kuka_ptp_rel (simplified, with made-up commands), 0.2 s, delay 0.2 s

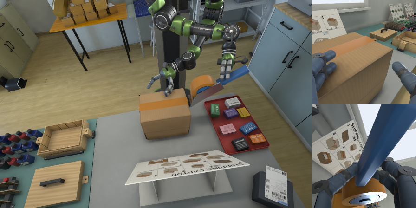R joints -69 30 59 -46 -78 93, 493 273 1094, 97 -23 -7, 3 -20 98, 17, tips 0 -17 144, 12 21 148, -12 14 146. L joints -24 -18 97 80 -43 4, 463 -40 991, 86 -44 -24, -48 -87 -11, 98, tips 0 59 145, 12 -56 147, -12 -56 146. Torso joints 782. Base. Camera 1024 83 1611, -59 -15 -79, -11 99 -11

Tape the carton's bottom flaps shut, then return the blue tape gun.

R: PTP_REL {A1 1.16, A2 -3.90, A3 8.44, A4 3.19, A5 0.54, A6 -1.66}
R: GRIP(1.2)
R: SET_index({index_x 0.0, index_y -0.7, index_z -1.4})
R: SET_middle({middle_x 0.0, middle_y 1.0, middle_z 0.0})
L: GRIP(94.7)
